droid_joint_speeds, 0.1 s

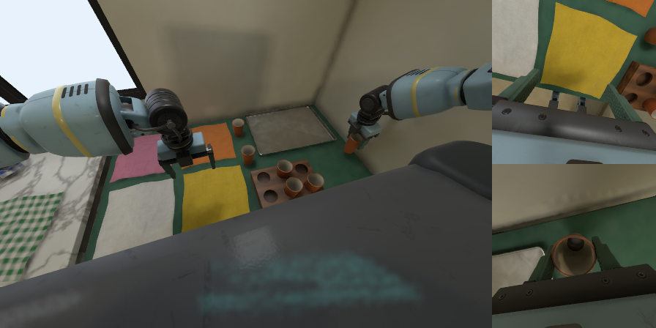R joints -54 121 25 74 102 -53 100, 447 -612 93, -2 -22 -97, -100 4 1, 59. L joints 107 21 -101 101 -88 80 -100, 429 52 190, 0 0 -100, 0 -100 0, 110. Torso joints 493. Base. Camera 116 -21 606, 56 -17 -81, -29 -96 0

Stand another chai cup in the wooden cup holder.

[0.52, -0.14, -0.13, 0.37, -0.23, -0.21, 0.11, 0.49, 0.00, 0.00, 0.00, 0.01, 0.00, 0.00, 0.01, 0.00, 0.000, 0.000, 0.000, 0.00]
